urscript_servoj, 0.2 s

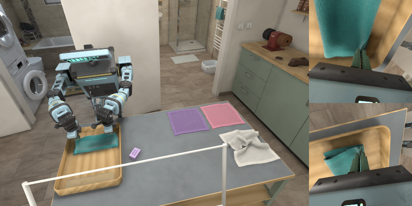R joints 123 4 -86 35 -86 105 -59, 640 -118 52, -24 -1 -97, -97 -2 24, 5. L joints 122 1 -82 31 90 -106 -57, 638 97 51, -24 0 -97, -97 -1 24, 4. Torso joints 337. Base. Camera 1517 269 910, -79 12 -60, 18 98 -4
servoj([2.1460, 0.0725, -1.4996, 0.6101, -1.5067, 1.8396, -1.0372]) # right
rq_move(244) # right
servoj([2.1274, 0.0134, -1.4303, 0.5495, 1.5779, -1.8566, -1.0022]) # left
rq_move(245) # left
set_torso([0.337])
set_base([0.000, 0.000, 0.0000])

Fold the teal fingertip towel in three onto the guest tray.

servoj([2.1416, 0.0519, -1.5057, 0.5644, -1.5162, 1.8254, -1.0652]) # right
rq_move(240) # right
servoj([2.1231, 0.0042, -1.4343, 0.5290, 1.5658, -1.8349, -1.0171]) # left
rq_move(240) # left
set_base([0.000, 0.000, -0.0001])
